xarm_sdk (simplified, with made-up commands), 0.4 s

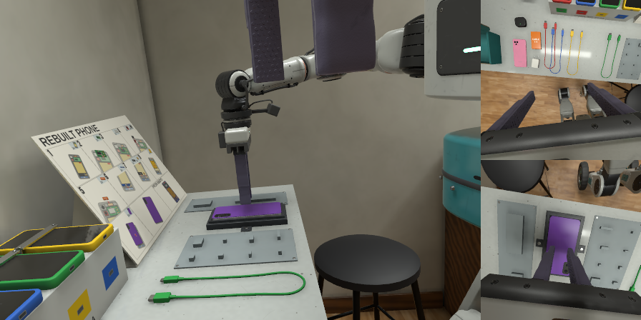R 382 -432 58, 0 0 -100, 23 97 0, 30. L 422 126 325, 0 0 -100, 0 -100 0, 128. Camera 494 344 313, -14 -97 -21, -98 16 -11
right.set_servo_cartesian([382.0, -432.2, 57.8, -180.0, -0.1, 166.6])
right.set_gripper_position(199)
left.set_servo_cartesian([422.0, 126.0, 325.3, 180.0, 0.0, 0.1])
left.set_gripper_position(850)

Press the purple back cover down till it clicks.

right.set_servo_cartesian([364.4, -427.2, 119.5, -180.1, 0.1, 166.6])
right.set_gripper_position(647)
left.set_servo_cartesian([421.4, 126.1, 325.6, 180.0, 0.0, 0.1])
